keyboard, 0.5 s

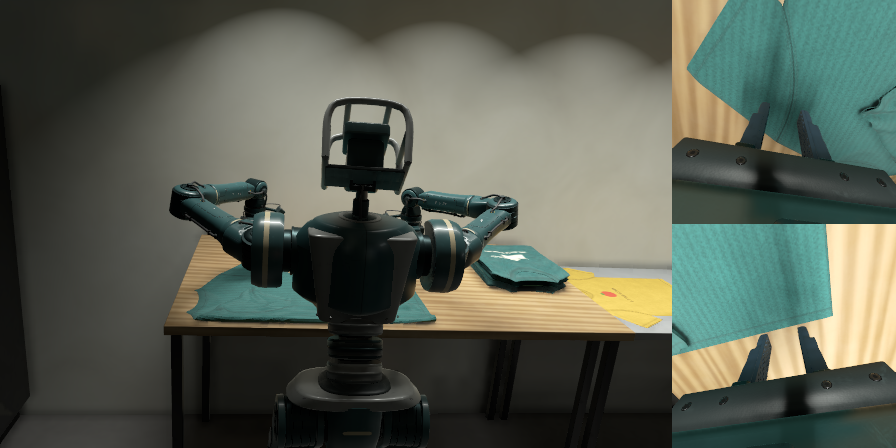R 274 603 1735, 0 100 0, -10 -1 99, 35. L -229 610 1730, 0 100 1, 11 1 -99, 36. Base. Camera 695, 2 28 96, 100 -7 0

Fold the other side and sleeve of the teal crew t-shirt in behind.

R> a3 f10 w29 L> a5 f8 w64
